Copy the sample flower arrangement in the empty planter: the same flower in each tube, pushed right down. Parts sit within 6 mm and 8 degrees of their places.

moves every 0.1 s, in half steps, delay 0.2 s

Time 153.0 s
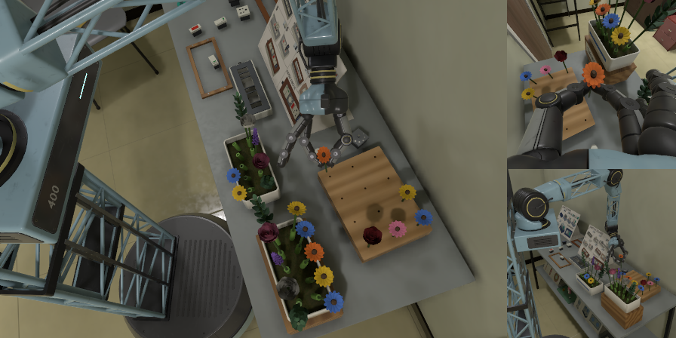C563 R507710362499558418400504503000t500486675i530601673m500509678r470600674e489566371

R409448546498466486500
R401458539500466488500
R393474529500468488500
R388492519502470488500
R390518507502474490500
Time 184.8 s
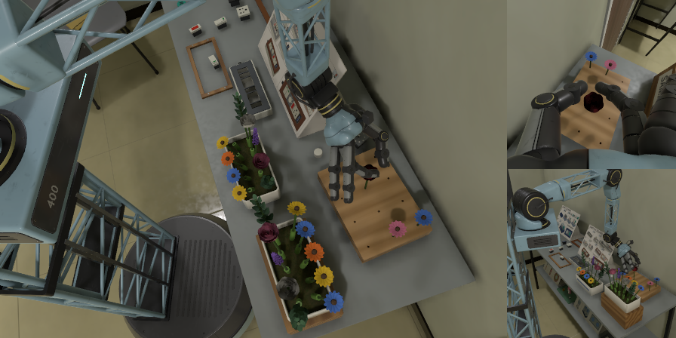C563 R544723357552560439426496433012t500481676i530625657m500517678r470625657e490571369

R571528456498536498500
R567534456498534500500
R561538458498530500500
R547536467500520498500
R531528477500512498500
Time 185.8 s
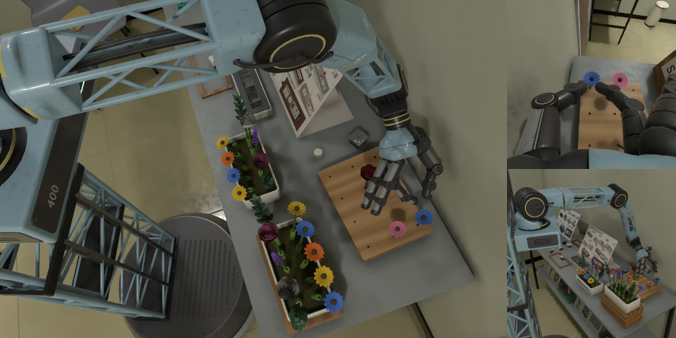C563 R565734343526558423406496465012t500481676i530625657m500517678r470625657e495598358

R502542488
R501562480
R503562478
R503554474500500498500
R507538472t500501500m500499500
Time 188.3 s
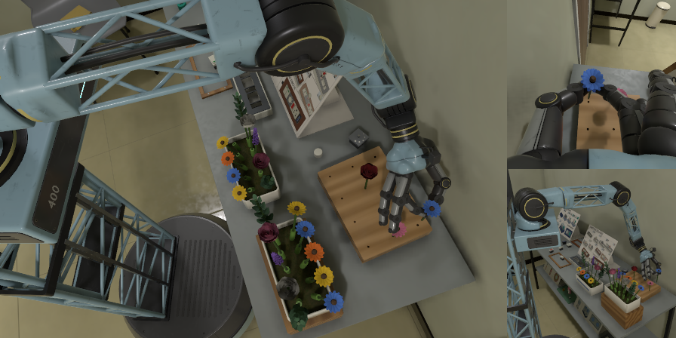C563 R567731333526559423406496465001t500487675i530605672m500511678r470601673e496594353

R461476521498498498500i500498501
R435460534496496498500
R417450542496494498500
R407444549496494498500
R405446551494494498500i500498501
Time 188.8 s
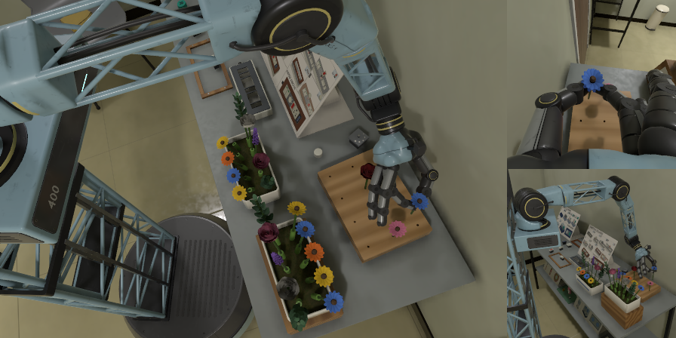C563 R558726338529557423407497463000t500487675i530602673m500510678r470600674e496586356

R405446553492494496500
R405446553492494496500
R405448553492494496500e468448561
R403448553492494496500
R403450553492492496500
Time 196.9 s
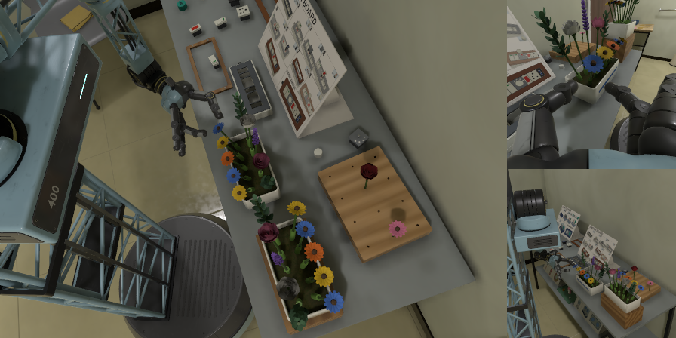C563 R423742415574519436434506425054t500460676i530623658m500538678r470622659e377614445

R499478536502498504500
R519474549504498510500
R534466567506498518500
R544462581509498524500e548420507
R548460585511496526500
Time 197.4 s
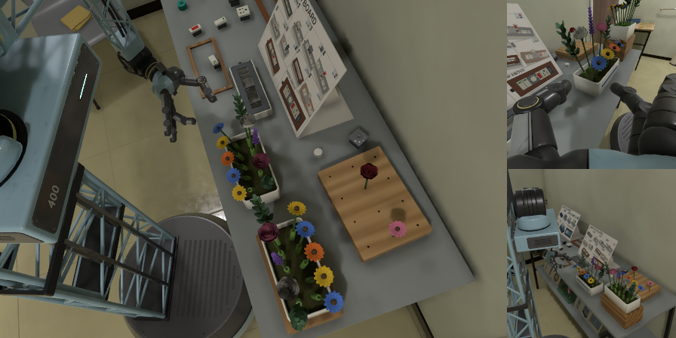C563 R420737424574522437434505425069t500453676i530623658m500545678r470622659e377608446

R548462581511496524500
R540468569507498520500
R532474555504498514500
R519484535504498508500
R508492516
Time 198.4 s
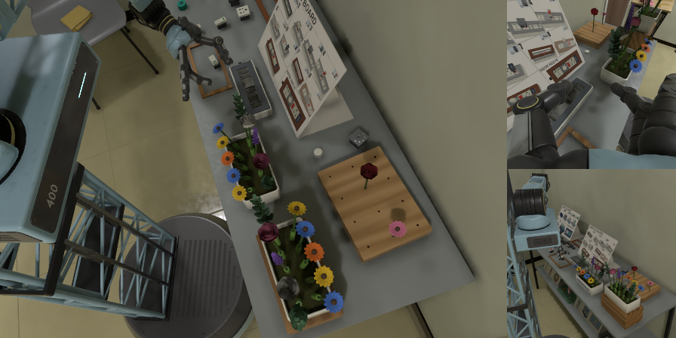C563 R434726448568544441436496423069t500452676i530623658m500545678r470622659e393588447

hold
hold
hold
hold
hold
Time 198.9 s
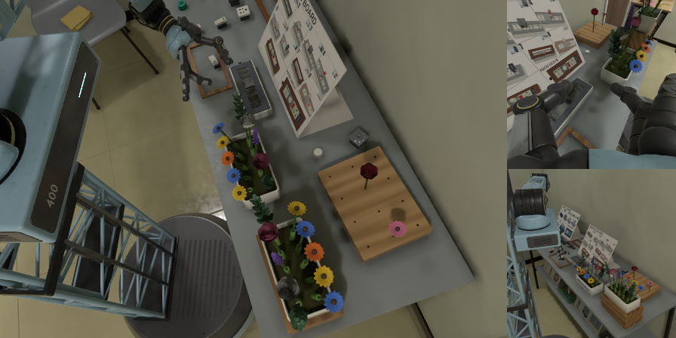C563 R434726448568544441436496423069t500452676i530623658m500545678r470622659e393588447

hold
hold
hold
hold
hold
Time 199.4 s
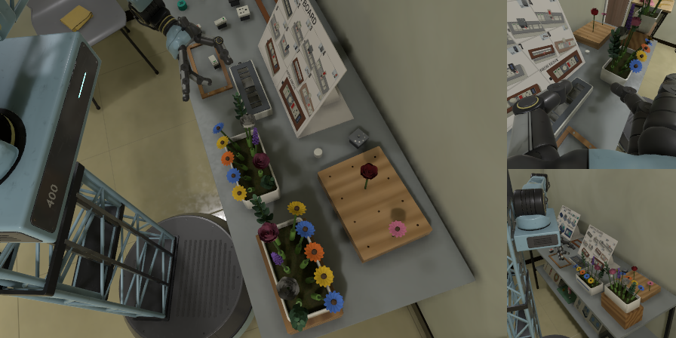C563 R434726448568544441436496423069t500452676i530623658m500545678r470622659e393588447

done
